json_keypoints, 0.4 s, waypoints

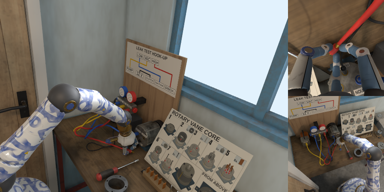R 623 -53 822, 33 11 -94, 81 48 34, 18, tips 0 -16 146, 13 9 146, -15 10 147. Base. Camera -35 -638 1536, 72 56 -41, 65 -75 10
{"arm": {"points": [583.6, -66.6, 934.3, 607.7, -61.7, 815.3, 638.2, -43.9, 828.2], "thumb": [0.0, -16.4, 145.9], "index": [12.5, 9.2, 145.7], "middle": [-15.3, 10.1, 147.0]}, "base": [0.0, 0.0, 0.000]}

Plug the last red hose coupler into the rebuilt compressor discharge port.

{"arm": {"points": [580.4, -70.1, 938.3, 595.1, -70.7, 816.8, 633.0, -44.9, 830.7], "thumb": [0.0, -22.5, 146.1], "index": [19.4, 11.4, 146.4], "middle": [-19.7, 11.5, 146.0]}}
